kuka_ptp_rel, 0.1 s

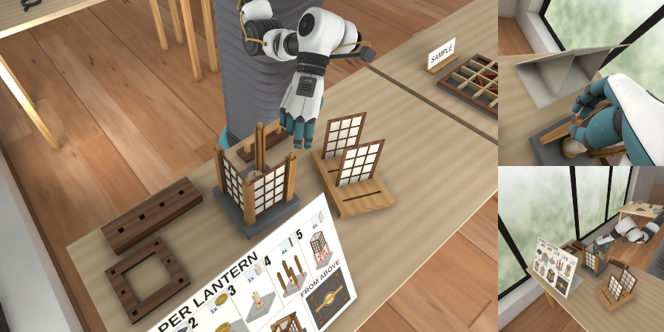R joints 46 20 76 -18 -93 45, 582 -482 259, 6 -9 -99, 48 -87 11, 16, tips 15 31 124, 24 62 125, 6 62 125, -10 41 66, -21 39 59. Torso joints 368. Base. Camera 897 -908 833, -47 39 -79, 67 74 -3

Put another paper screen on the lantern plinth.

PTP_REL {A1 1.37, A2 -2.27, A3 -2.81, A4 -2.25, A5 0.76, A6 -3.02}
GRIP(17.0)
